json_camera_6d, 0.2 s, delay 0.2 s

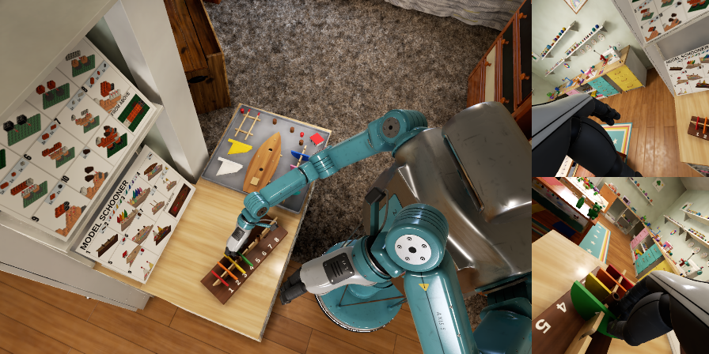R -106 269 1206, -9 54 84, -66 60 -45, 1, tips 15 39 124, 21 55 125, 4 55 125. L 90 184 584, 0 47 89, 94 -29 15, 96, tips 15 12 123, 21 -106 124, 4 -106 125. Base. Camera 1273, 0 -47 -88
{"right": {"position": [-0.106, 0.269, 1.206], "rotation": [0.750, 0.591, -0.298, -0.656, 0.603, -0.454], "gripper": 0.001, "thumb": [0.015, 0.039, 0.124], "index": [0.021, 0.055, 0.125], "middle": [0.004, 0.055, 0.125]}, "left": {"position": [0.090, 0.184, 0.584], "rotation": [-0.327, -0.836, 0.441, 0.945, -0.292, 0.148], "gripper": 0.096, "thumb": [0.015, 0.012, 0.123], "index": [0.021, -0.106, 0.124], "middle": [0.004, -0.106, 0.125]}, "base": [0.000, 0.000, 0.000]}

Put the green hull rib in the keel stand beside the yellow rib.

{"right": {"position": [-0.106, 0.270, 1.209], "rotation": [0.750, 0.591, -0.298, -0.655, 0.603, -0.455], "gripper": 0.000, "thumb": [0.015, 0.038, 0.124], "index": [0.021, 0.054, 0.125], "middle": [0.004, 0.054, 0.125]}, "left": {"position": [0.090, 0.184, 0.584], "rotation": [-0.327, -0.836, 0.441, 0.945, -0.292, 0.148], "gripper": 0.096, "thumb": [0.015, 0.012, 0.123], "index": [0.021, -0.106, 0.124], "middle": [0.004, -0.106, 0.125]}, "base": [0.000, 0.000, 0.000]}
